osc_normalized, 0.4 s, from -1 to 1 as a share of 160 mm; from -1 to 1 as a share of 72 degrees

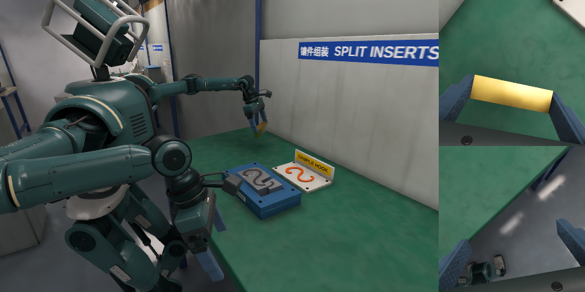R 364 -434 149, 33 -3 -94, -8 -100 0, 108. L 571 302 134, 32 -8 -95, -59 -80 -13, 89. Base. Camera 378 -794 514, 0 92 -39, 100 -2 -5

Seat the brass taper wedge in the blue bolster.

[0.000, 0.000, 0.000, 0.000, 0.000, 0.000, -0.96, -0.033, -0.581, 0.001, 0.054, -0.029, -0.059, -0.45, 0.000, 0.000, 0.000]
